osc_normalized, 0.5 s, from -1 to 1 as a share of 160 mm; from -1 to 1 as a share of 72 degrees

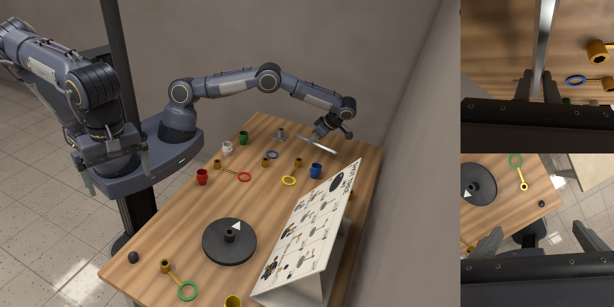R 420 -301 361, 0 0 -100, -26 -97 0, 110. L 491 525 78, -47 0 -88, 1 -100 0, 17. Base. Camera 919 -512 816, -51 60 -61, 75 66 2

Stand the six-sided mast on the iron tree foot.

[0.000, 0.000, 0.000, 0.000, 0.000, 0.000, -1.00, 0.024, -0.426, 0.041, -0.005, -0.147, -0.025, 0.83, 0.000, 0.000, 0.000]
